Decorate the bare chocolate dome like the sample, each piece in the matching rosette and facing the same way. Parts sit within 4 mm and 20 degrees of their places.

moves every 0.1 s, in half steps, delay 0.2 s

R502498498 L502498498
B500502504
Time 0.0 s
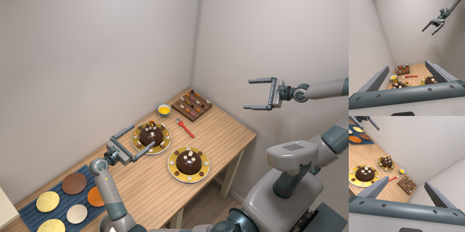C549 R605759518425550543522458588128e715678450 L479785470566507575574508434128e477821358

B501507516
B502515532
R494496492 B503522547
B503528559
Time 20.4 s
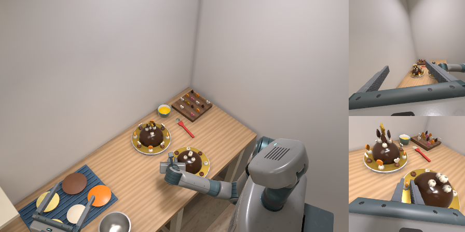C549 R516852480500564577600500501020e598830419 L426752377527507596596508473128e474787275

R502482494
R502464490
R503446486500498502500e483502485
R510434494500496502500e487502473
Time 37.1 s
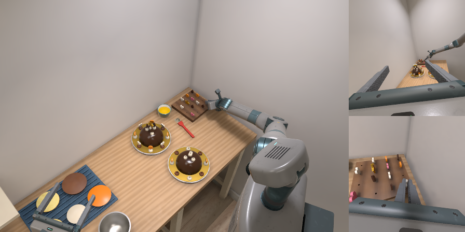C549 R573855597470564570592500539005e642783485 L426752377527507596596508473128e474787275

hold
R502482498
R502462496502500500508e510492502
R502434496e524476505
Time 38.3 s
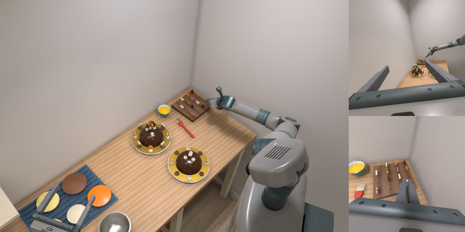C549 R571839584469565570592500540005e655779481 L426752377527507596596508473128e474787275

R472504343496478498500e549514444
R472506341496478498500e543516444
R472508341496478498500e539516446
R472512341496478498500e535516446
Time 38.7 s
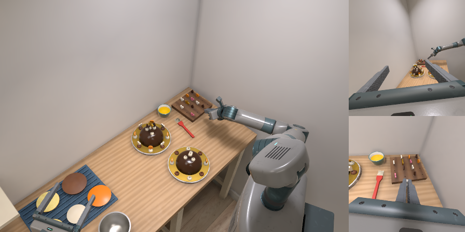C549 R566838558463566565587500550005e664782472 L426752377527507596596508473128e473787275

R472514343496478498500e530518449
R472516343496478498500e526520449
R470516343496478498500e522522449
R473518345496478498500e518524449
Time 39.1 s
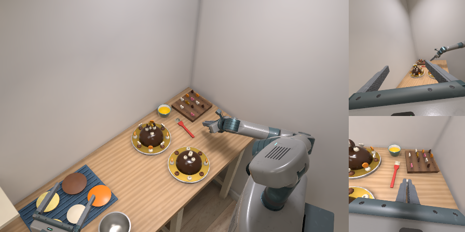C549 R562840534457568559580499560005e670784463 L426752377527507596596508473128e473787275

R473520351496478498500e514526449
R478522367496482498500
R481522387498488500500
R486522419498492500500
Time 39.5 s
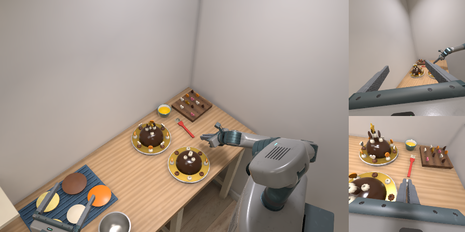C549 R559843513452569554574499567005e673788454 L426752377527507596596508473128e473787275

R489520446
R495514472
hold
hold
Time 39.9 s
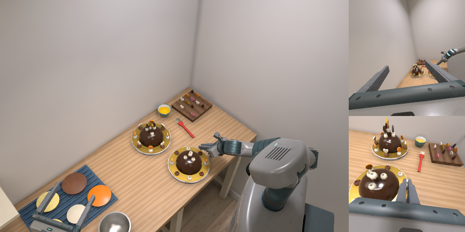C549 R556847498449570550570500571005e673793447 L426752377527507596596508473128e473787275

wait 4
R504498500
hold
hold
hold
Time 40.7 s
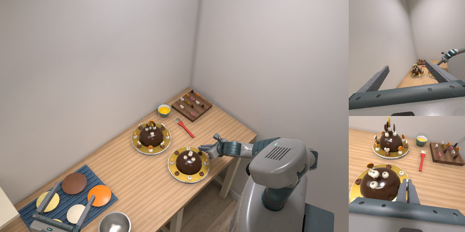C549 R555848497449570550570500572005e673793447 L426752377527507596596508473128e473787275

hold
R502502500
R502506500
R500510500
R500514498
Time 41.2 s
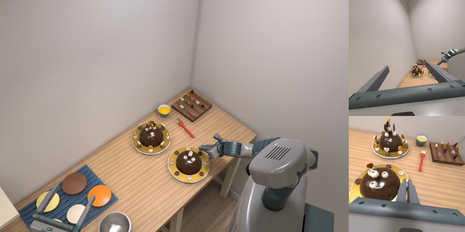C549 R556848497449570550570500572005e673793447 L426752377527507596596508473128e473787275

R502514498
R502514498
R502514498
R502514500
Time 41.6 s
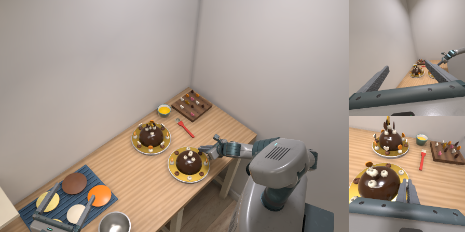C549 R556850497449570550570500572005e673794446 L426752377527507596596508473128e473787275

R502514498
R504510498
hold
hold
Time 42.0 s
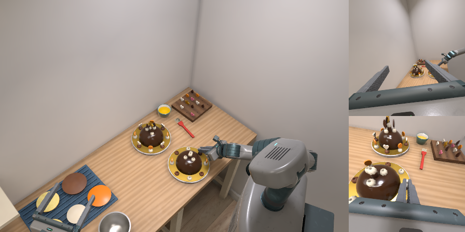C549 R555852497449570550570500572005e673795445 L426752377527507596596508473128e473787275

hold
R502500498500500500515
hold
hold
R502498500
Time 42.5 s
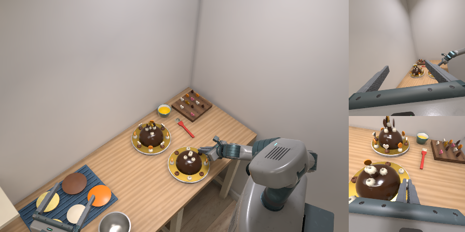C549 R556853497449570550570500572007e673795445 L426752377527507596596508473128e473787275

R502494500e496504498
R506482496
R510466492
R516446491
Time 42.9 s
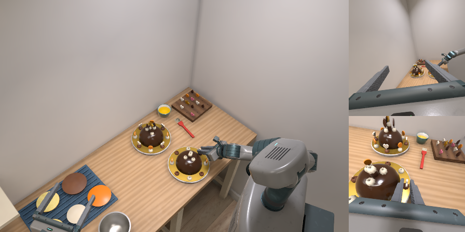C549 R556853497449570550570500572020e673795445 L426752377527507596596508473128e473787275

R520434499500502500500
R520432531502504500500e516462533
R519440567502506502500e508458548
R517454605504506502500e501456560
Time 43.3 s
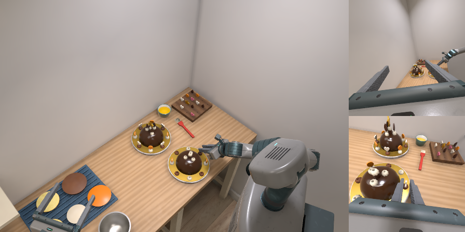C549 R557847496449570550570500571020e675792446 L426752377527507596596508473128e473787275

R516468629504508504500e493456566
R517480645504508504500e487458569
R517486649504510504500e481462567
R517492651504510504500e475466565
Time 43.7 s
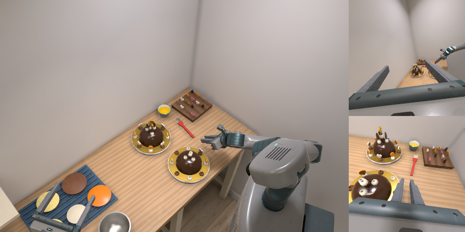C549 R560840507450569552572500570020e676785454 L426752377527507596596508473128e473787275

R517494651504510504500e471470563
R519498651504510502500e467472564
R519500651504510502500
R521502649504510502500
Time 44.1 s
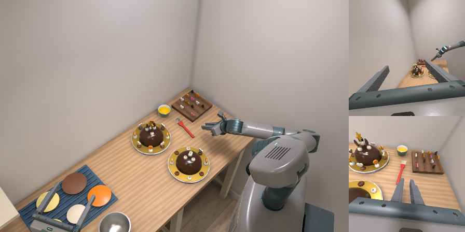C549 R562838532451567556575501566020e673779464 L426752377527507596596508473128e473787275

R521502647504510504500
R523506645504508502500e453468564
R523508639504506502500
R520510623
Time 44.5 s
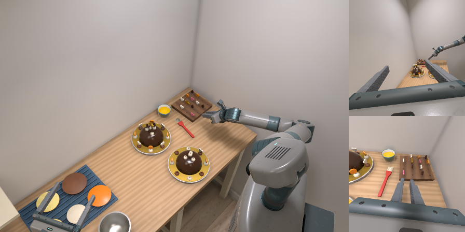C549 R565839556453566559578501562020e668773474 L426752377527507596596508473128e473787275

R517512601
R511514572
R506512544
R503508522
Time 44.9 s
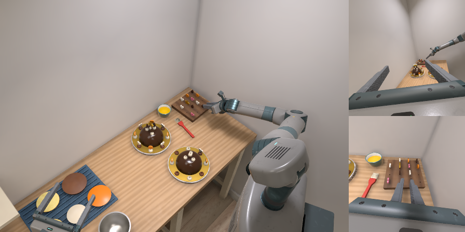C549 R567841576454564561580500560020e660767484 L426752377527507596596508473128e473787275

hold
hold
hold
hold
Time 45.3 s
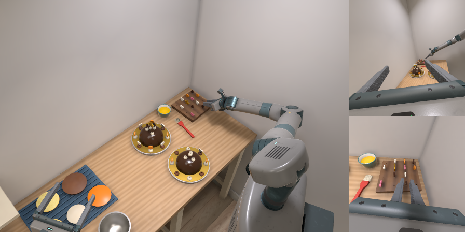C549 R568843582454564561580500560020e657765488 L426752377527507596596508473128e473787275

hold
hold
R502496496
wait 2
R494510502
R488526511
R483540519
R483542521500500500495
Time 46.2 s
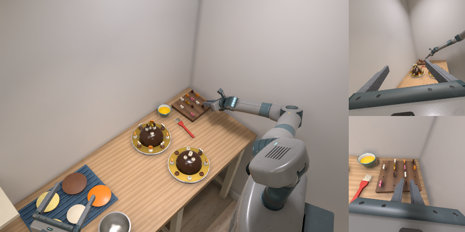C549 R568844582454564561580500560020e656766488 L426752377527507596596508473128e473787275

R487536517
R490524510
R496512504
hold
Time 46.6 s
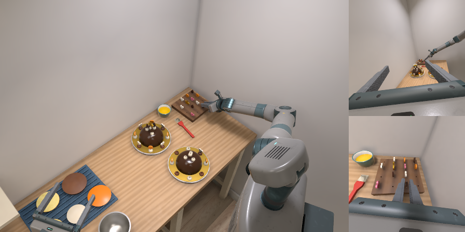C549 R565850586454564561580500560015e650769490 L426752377527507596596508473128e473787275

hold
R500496498500500500491
hold
hold
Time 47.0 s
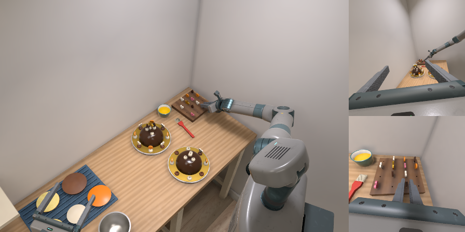C549 R565852586454564561580500560015e649770490 L426752377527507596596508473128e473787275

hold
R502480496e506502496
R502462496e512490499
R502434496e522472503
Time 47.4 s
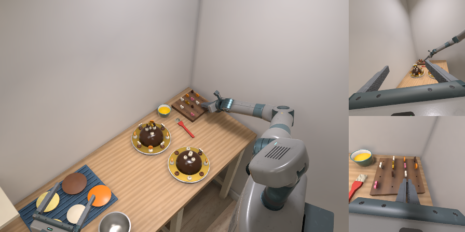C549 R564852586454565561580500560005e648770491 L426752377527507596596508473128e473787275

R500416490502502500500e528458505
R490410464500504500500e538474490
R483416431500508500500e541500474
R473430397498510500500e540534456
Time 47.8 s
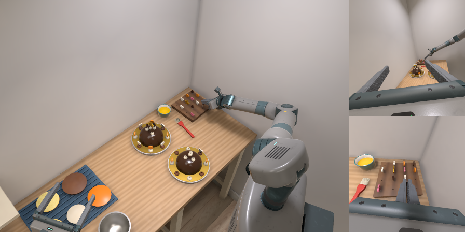C549 R564844586454564561580500560005e652766490 L426752377527507596596508473128e473787275

R468444375500512500500e533556446
R463454362500514498500e519568447
R461464356500516498500e508570450
R459470354498516500500e494570456
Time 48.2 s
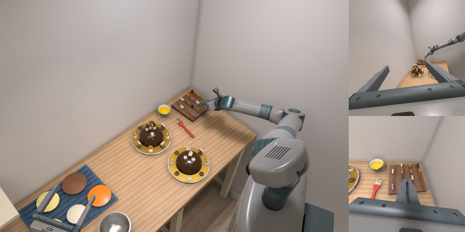C549 R560833571458565563583500556005e658768485 L426752377527507596596508473128e473787275

R457476352498516500500e482570461
R457480350498516500500e472570467
R457482350498514500500e461570472
R457484348496514500500e449572474
